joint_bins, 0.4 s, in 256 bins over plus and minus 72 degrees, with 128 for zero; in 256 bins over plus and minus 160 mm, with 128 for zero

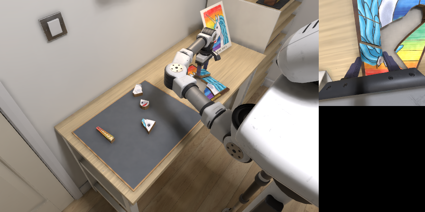R joints 7 93 90 76 87 90 93, 670 -433 56, 0 0 -100, -6 100 0, 62. Torso joints 530. Base. Camera 188 458 842, 45 -49 -74, -74 -67 0

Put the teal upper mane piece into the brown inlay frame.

128 127 129 129 128 127 128 122 128 128 128 128
